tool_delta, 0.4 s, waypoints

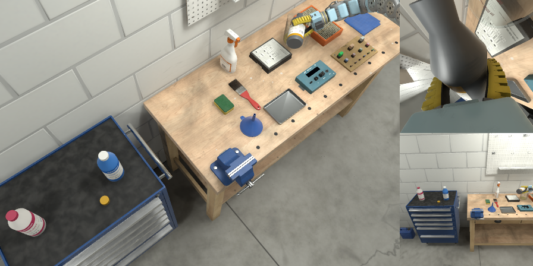R 479 1278 1240, -90 41 -18, 43 89 -13, 73. Base. Camera 1396, -1 89 45, 100 1 0

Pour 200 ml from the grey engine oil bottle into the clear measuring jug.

R500497500499500503490 B500500500
